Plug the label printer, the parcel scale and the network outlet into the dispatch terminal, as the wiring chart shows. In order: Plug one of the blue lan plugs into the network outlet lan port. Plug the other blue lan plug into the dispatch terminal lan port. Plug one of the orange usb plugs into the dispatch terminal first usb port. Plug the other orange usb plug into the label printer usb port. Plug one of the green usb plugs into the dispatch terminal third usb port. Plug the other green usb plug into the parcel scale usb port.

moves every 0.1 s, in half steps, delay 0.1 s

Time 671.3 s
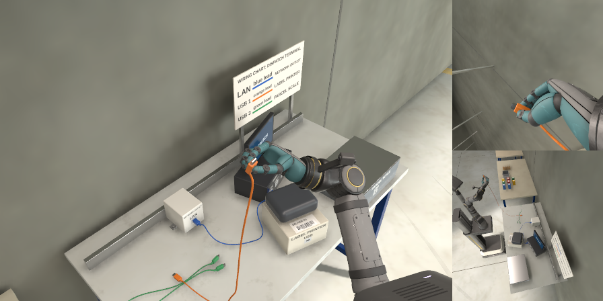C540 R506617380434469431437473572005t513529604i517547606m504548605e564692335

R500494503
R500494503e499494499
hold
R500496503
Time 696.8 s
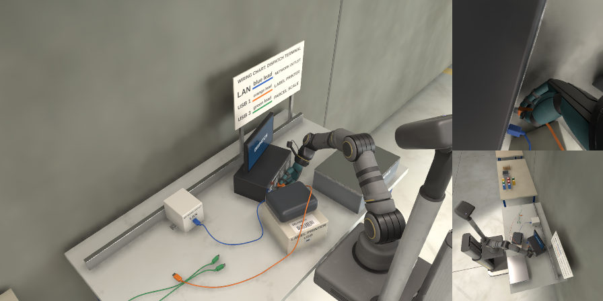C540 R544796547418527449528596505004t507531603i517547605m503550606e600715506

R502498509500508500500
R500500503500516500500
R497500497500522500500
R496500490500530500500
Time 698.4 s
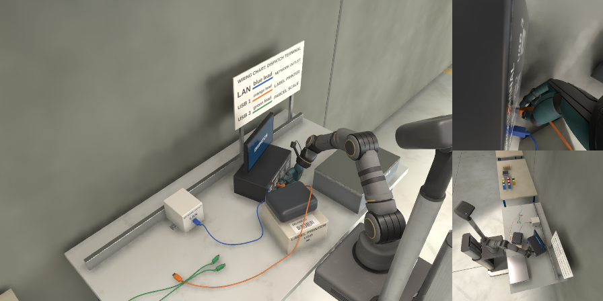C540 R544795548412528461530595501002t505534602i518547605m500552607e601711504

R481492503493504490500t513535477i497475486m503481491
R480492505496506490500t513532478m500476487
R480492502496508493500t513531480
R482492501t514531480i496473485m503477489
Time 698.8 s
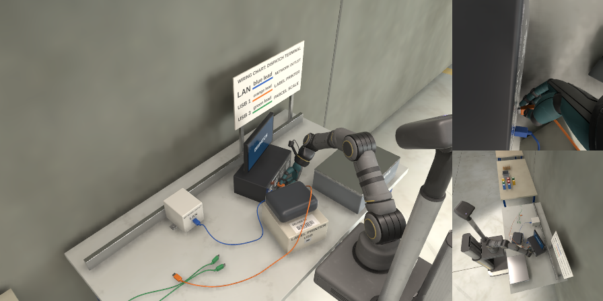C540 R543795548413532462536593497001t504538600i519548606m502554608e599712503

R480492502t514530480i497472483
R481492503500500500500
R483492505
R486492505501498501500
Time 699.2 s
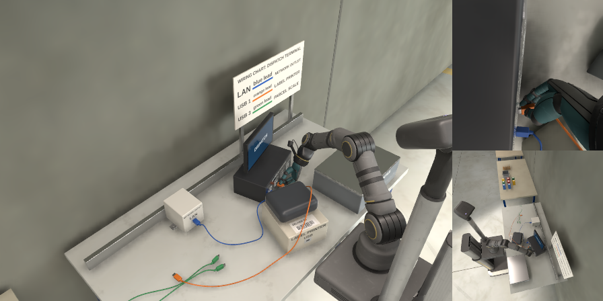C540 R542795548413533463538593495000t503540600i518549606m504555608e598712503

hold
hold
hold
R486490499500510503500
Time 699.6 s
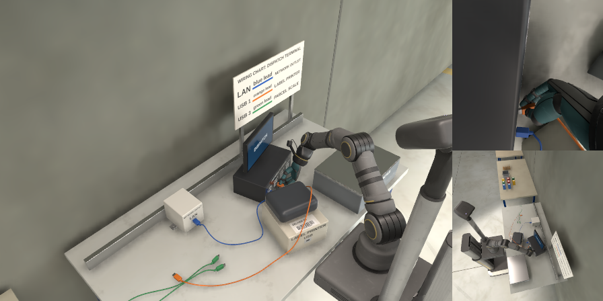C540 R542795549414534462538592495000t503540599i518548606m505555608e598712503

R486486497500520503500
R485486495500526503500
R485484495503524503500
R487486501503512503500
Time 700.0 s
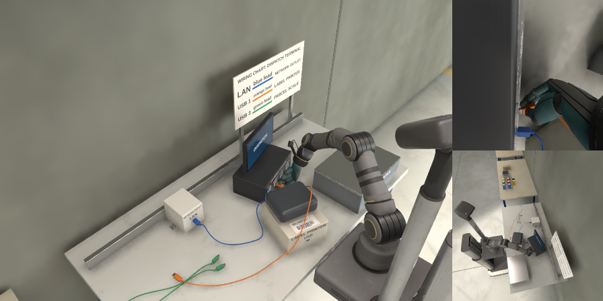C540 R542795548411533468538592492000t503541599i518549606m505556608e599710502

R490486507503500503500
R491488511500488503500
R492490512500482503500
R491492508500488503500
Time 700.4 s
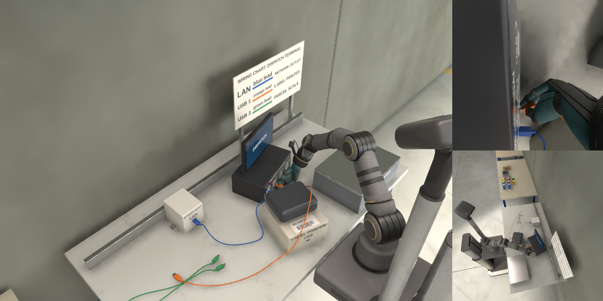C540 R541794548411534470537592492000t503542599i518549606m505556608e598710502

R490492504503498503500t514526483
R490490501503510503500
R490488498503516503500
R492488500501510504500
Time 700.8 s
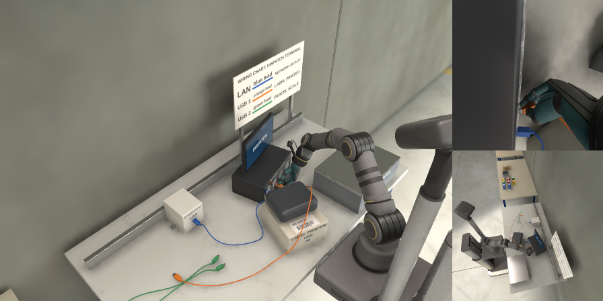C540 R541795548411534469538592492000t503542599i518549606m505556609e598710502

R493486504501502504500
R493488507501494504500
R491488508501490501500
hold
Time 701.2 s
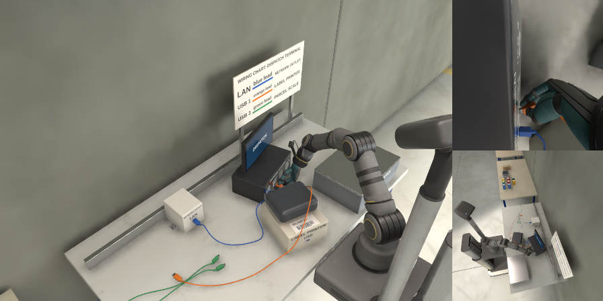C540 R541794548410533471537593491000t503542599i518549606m505556609e599710501

hold
hold
hold
R498492504505490509500t514524485i498472484m499476488
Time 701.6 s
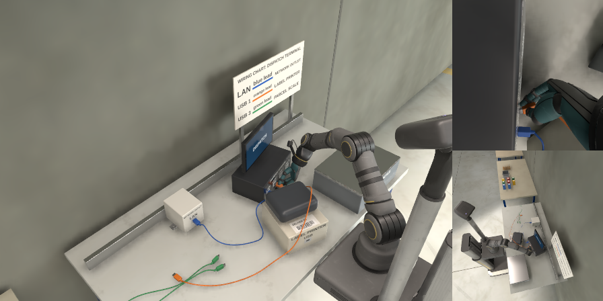C540 R541795548412534468538592493000t503542599i518549606m505556609e598711502

R504496502507482513500t513519490i498475488m499478490
R506492503505482512500t513516492i498477489m498480491
R504488502t512515493i498479490
Rt511515493i499487494m504482492
